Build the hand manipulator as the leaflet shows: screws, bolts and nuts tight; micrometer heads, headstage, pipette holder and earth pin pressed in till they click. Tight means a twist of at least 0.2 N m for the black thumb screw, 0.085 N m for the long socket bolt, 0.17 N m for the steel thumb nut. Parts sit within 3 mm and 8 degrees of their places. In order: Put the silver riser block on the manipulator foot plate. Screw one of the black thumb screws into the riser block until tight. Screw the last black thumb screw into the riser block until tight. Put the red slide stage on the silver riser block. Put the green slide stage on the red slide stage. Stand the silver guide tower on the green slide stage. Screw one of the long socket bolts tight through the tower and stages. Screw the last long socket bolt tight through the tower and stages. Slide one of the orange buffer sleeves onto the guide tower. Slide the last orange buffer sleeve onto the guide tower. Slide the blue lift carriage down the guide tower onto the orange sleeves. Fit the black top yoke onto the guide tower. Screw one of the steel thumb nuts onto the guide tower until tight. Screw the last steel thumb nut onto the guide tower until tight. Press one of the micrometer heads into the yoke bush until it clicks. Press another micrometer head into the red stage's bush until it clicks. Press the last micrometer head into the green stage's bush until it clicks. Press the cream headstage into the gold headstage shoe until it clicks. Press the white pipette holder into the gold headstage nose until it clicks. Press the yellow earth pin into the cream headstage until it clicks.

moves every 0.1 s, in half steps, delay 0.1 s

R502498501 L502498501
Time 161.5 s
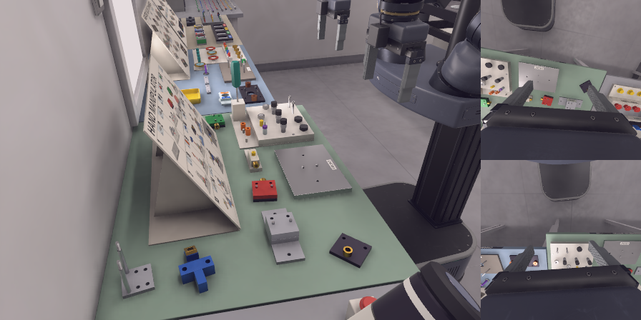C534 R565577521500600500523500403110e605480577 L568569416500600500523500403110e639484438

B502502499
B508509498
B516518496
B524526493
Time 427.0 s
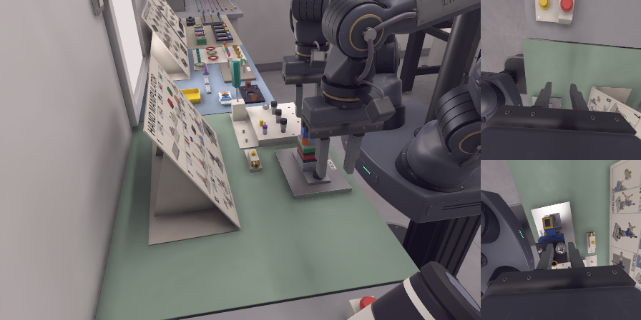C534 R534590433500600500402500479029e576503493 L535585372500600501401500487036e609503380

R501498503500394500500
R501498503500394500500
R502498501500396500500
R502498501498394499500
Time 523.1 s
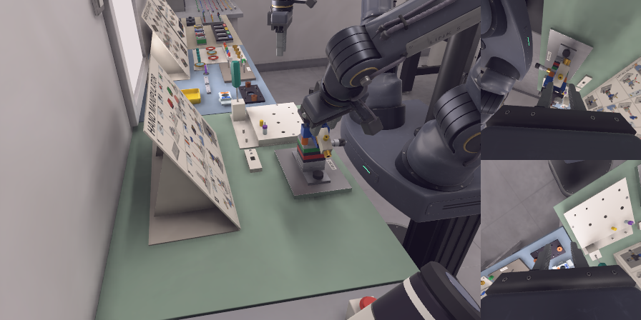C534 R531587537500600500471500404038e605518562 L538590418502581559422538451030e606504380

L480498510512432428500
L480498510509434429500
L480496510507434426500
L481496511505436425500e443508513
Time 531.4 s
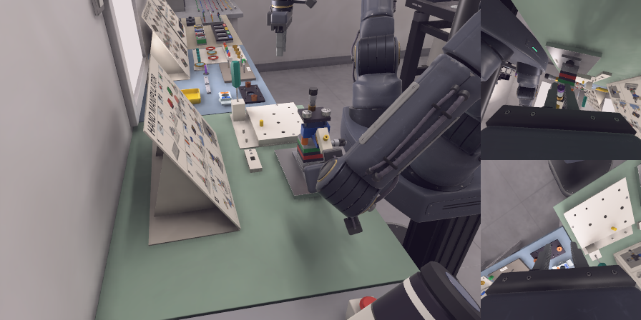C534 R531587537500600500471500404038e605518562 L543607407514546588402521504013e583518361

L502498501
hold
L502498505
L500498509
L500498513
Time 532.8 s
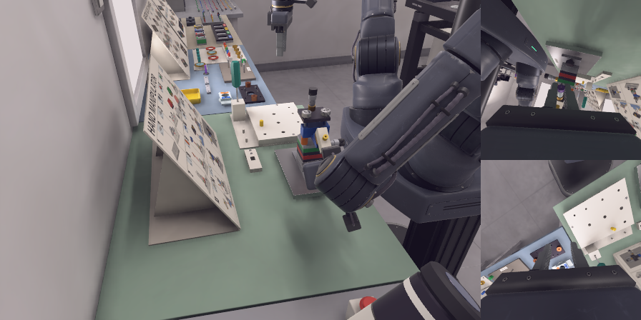C534 R531587537500600500471500404038e605518562 L543607408514547587402521504013e584518362

L504500497
L504500497
hold
hold
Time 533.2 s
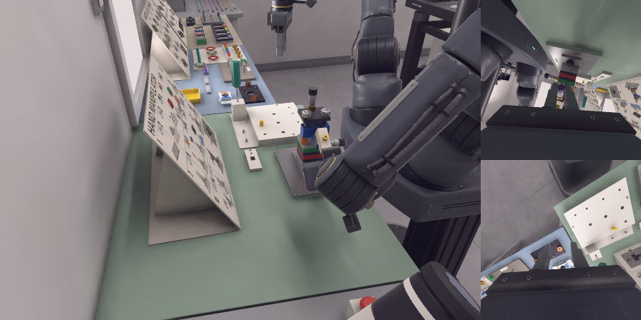C534 R531587537500600500471500404038e605518562 L543607408514546588402521504013e583518361

L504500497503500499510
hold
L504500497500500500500
hold
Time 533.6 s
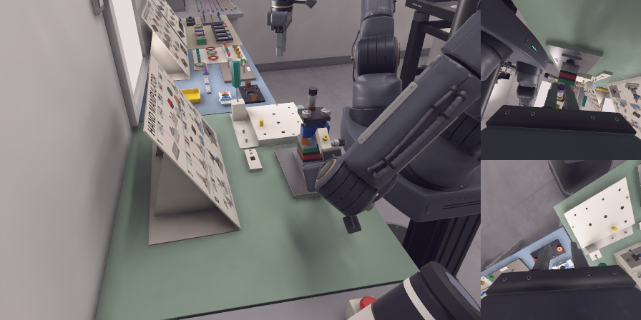C534 R531587537500600500471500404038e605518562 L543607408513545588402521504013e583519361

hold
hold
hold
hold
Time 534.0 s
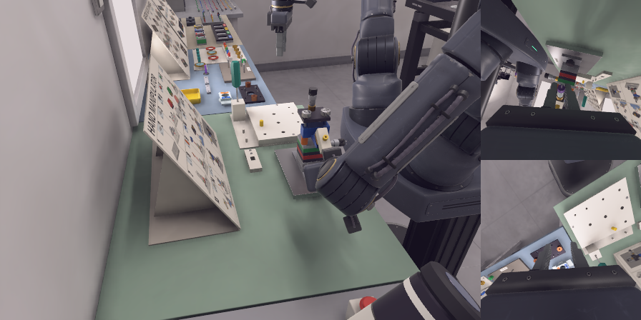C534 R531587537500600500471500404038e605518562 L543607408513545588402521504023e583518361

hold
hold
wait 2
L498486477
L490474460499500502500
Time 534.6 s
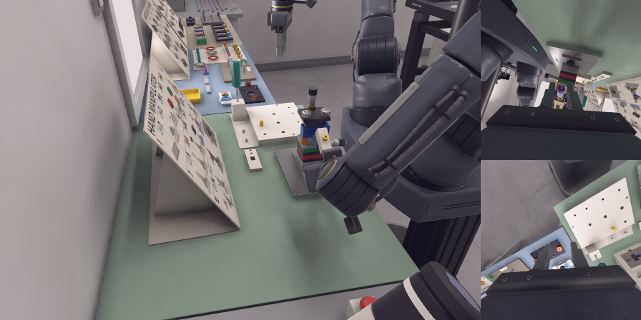C534 R531587537500600500471500404038e605518562 L542605405513546588402521504023e584518361

L475464479491504509500
L459460516483510516500
L445456549477514525500
L441460569473516529500
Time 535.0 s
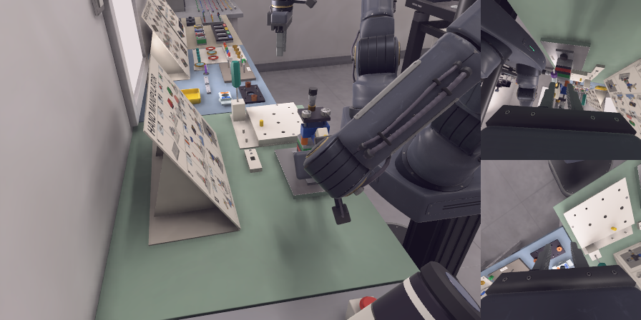C534 R531587537500600500471500404038e605518562 L534598408513556582401511509023e586514366

L443472582470518530500
L453486590470520530500
L465504596471522528500
L475522599470522526500
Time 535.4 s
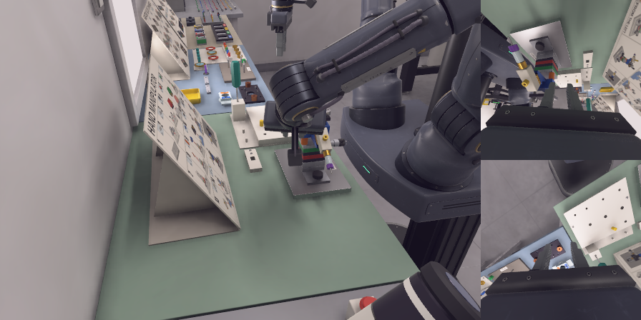C534 R531587537500600500471500404038e605518562 L524595427510575565403493524023e583511373

L480532601469522523500
L484532599470524521500
L485532601470526521500
L485532601471526519500
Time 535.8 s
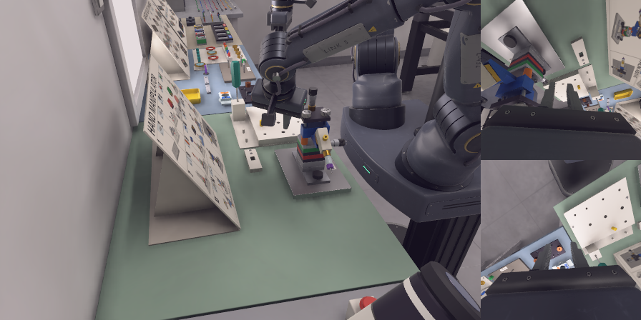C534 R531587537500600500471500404038e605518562 L519603451507590542412485546023e572511385

L484532599470526517500e448508599
L484532599471526515500
L486532600469528514500
L484532599469528514500
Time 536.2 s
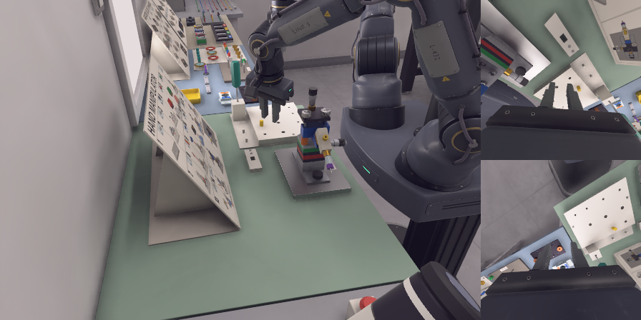C534 R531587537500600500471500404038e605518562 L515610473504598519426490566023e561515407

L484530599468528511500
L485528588472526509500
L491536565480520506500
L496540536489512504500
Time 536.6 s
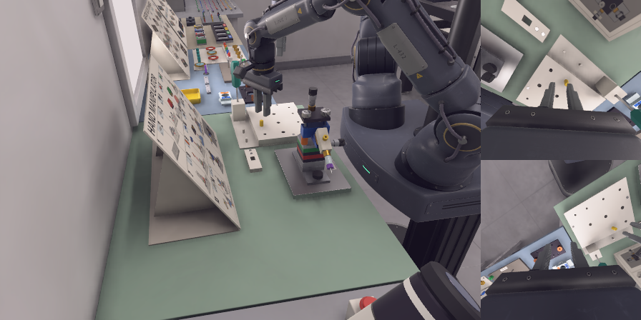C534 R531587537500600500471500404038e605518562 L512616489500600502437499578023e555524432

L499526511
hold
L502500496500500500500
hold
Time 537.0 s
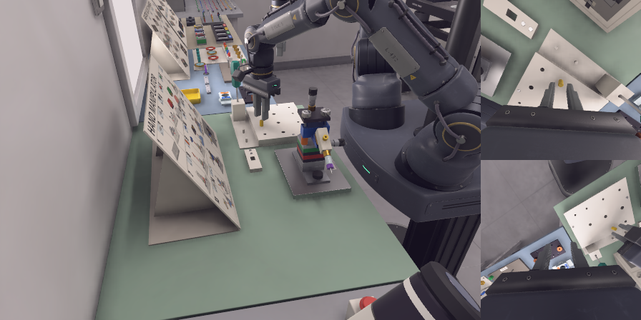C534 R531587537500600500471500404038e605518562 L512620491500600500439500579023e554526434

L501498498
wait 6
L502498496
hold
hold
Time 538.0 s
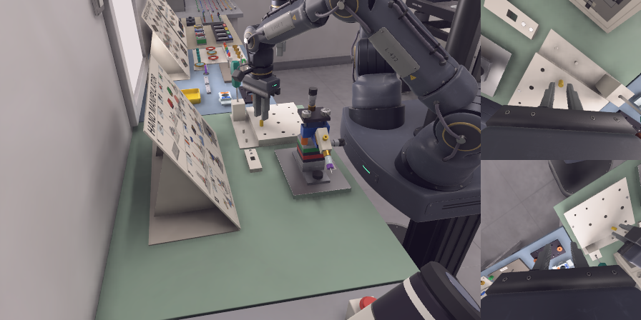C534 R531587537500600500471500404038e605518562 L512620490500600500439500579023e554526434

hold
L502520501
L502540501500500500477
L503532499
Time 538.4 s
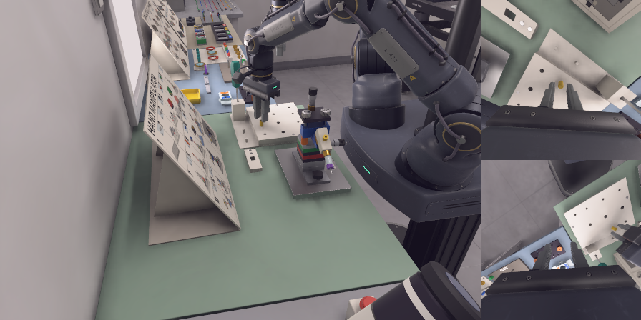C534 R531587537500600500471500404038e605518562 L512624491500600500439500579023e553528435

hold
hold
hold
hold
L501484498
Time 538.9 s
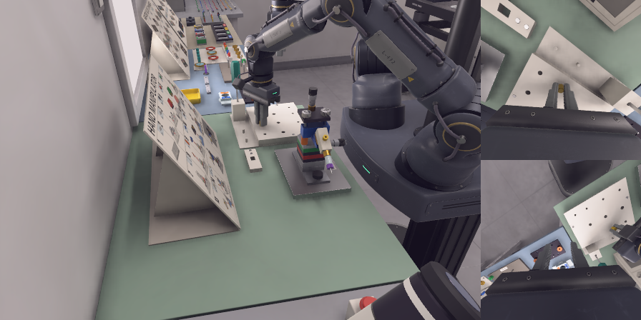C534 R531587537500600500471500404038e605518562 L512625491500600500439500579011e552528436

L503468495502500501500
L505452471506498501500
L508446442511496501500
L511448417515494501500
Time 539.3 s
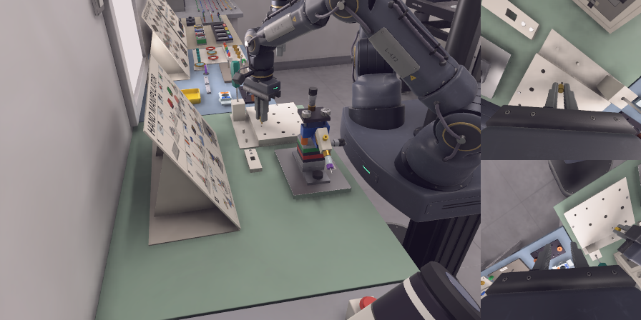C534 R531587537500600500471500404038e605518562 L513617485499600504438496578011e556522427

L514452405515492501500e539448404
L515454399517492501500e545454400
L515456399518494500500e549464397
L513456398518494500500
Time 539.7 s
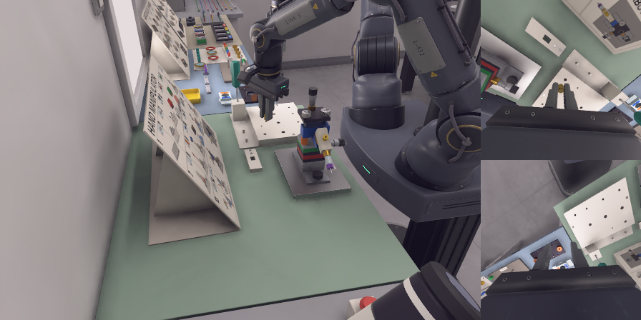C534 R531587537500600500471500404038e605518562 L515608467498599515434487574011e565512405

L514454396518492500500
L514454396518492500500
L517456399516494499500
L526458399518494500500
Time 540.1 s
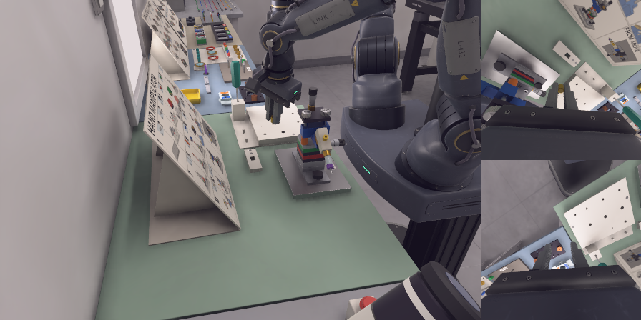C534 R531587537500600500471500404038e605518562 L517599445496596528430477568011e579508386

L539460404519494498500
L556464409519494498500
L570470418519494498500
L578474424517494497500
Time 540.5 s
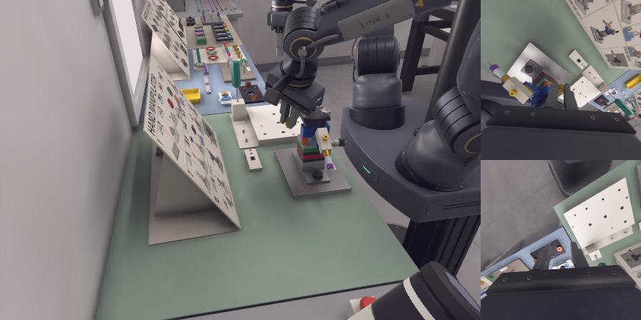C534 R531587537500600500471500404038e605518562 L527591425495591541427469561011e601505378

L577480432516494499500
L559494455512496499500
L540508477508498497500
L519510493504500497500
